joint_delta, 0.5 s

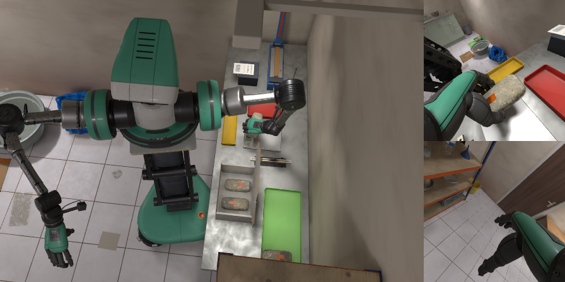R joints -13 107 12 120 79 -50 43, 453 -335 365, 0 0 -100, 100 0 0, 96, tips 15 -12 123, 21 106 124, 4 106 125, -13 107 122, -28 104 102. L joints -21 112 -78 116 -38 31 23, -131 446 104, -32 13 -94, 41 91 -1, 50, tips 15 -14 124, 21 -79 125, 4 -78 125, -12 -77 122, -28 -90 109. Torso joints 454. Base. Camera 805 138 1687, -48 5 -87, 10 99 0

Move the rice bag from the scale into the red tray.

R501499499501499499500500 L665421250257917739180486t500487498i500508499m500504499r500503500l500500500 B500500500
